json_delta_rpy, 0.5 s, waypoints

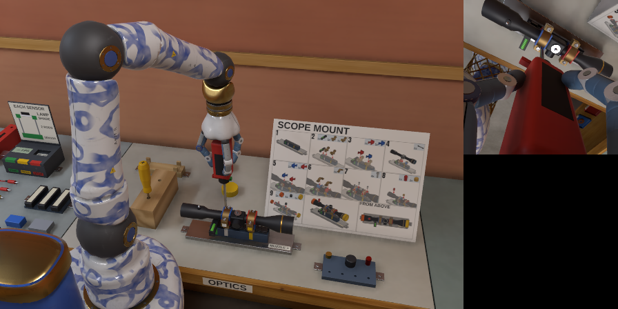R 375 -149 263, 0 -1 -100, -3 -100 1, 42, tips 0 -25 146, 24 19 146, -27 16 146. Base. Camera -491 -384 915, 80 19 -57, 22 -98 -3

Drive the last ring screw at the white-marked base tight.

{"arm": {"position": {"x": 34.2, "y": -1.4, "z": -14.7}, "rotation": {"roll": 0.0, "pitch": 0.3, "yaw": -4.4}, "grip": 0.19, "thumb": {"thumb_x": 0.0, "thumb_y": 16.0, "thumb_z": -7.0}, "index": {"index_x": -38.8, "index_y": -13.5, "index_z": -23.5}, "middle": {"middle_x": 38.0, "middle_y": -13.0, "middle_z": -22.0}}, "base": {"forward": 0.2, "left": -0.1, "turn_left": 0.0}}
